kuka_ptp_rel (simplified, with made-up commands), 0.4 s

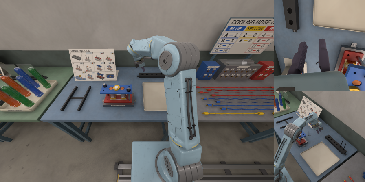R joints -11 31 16 81 -56 80 -92, 623 134 215, 23 -32 -92, -95 -30 -13, 27. Torso joints 430. Base. Head 0 47. Camera 19 185 618, 68 0 -73, 0 -100 0

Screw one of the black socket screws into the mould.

PTP_REL {A1 7.01, A2 4.34, A3 -0.99, A4 -5.25, A5 -4.54, A6 -7.87, A7 -13.95}
